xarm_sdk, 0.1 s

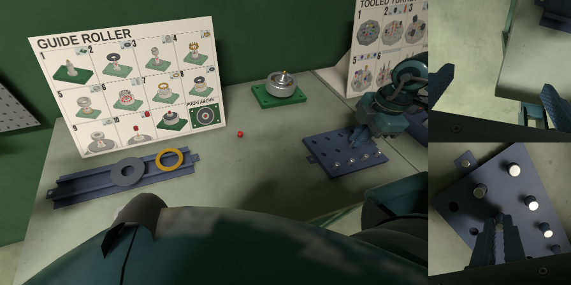R 315 -495 43, 0 0 -100, -95 32 0, 11. L 299 352 145, 0 0 -100, 0 -100 0, 110. Base. Head -17 52. Camera 102 -22 465, 59 -18 -78, -29 -96 0
right.set_servo_cartesian([314.9, -494.9, 42.8, -179.8, -0.1, -108.4])
right.set_gripper_position(81)
left.set_servo_cartesian([299.5, 352.4, 145.5, 179.9, 0.1, 0.0])
left.set_gripper_position(850)
base.move(0.0, 0.0, 0.0)
head.move(-17.1, 51.6)

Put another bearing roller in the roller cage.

right.set_servo_cartesian([337.1, -486.4, 63.0, -179.7, -0.1, -108.4])
right.set_gripper_position(62)
left.set_servo_cartesian([299.4, 352.6, 145.5, 179.9, 0.0, 0.0])
base.move(-0.1, 0.1, 0.0)
